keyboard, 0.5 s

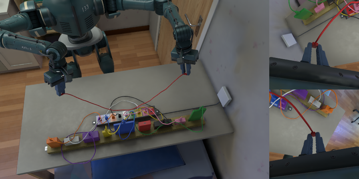R -328 779 478, -16 94 -29, -58 -33 -74, 10. L 245 781 592, 25 95 -21, -82 32 48, 14. Base. Camera 1052, 0 85 53, 100 0 0

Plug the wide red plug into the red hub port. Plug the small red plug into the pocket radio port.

R> d96 r31 s35 k8 e10 l12 x10 L> a53 r5 s74 k12 q11 j9 x14
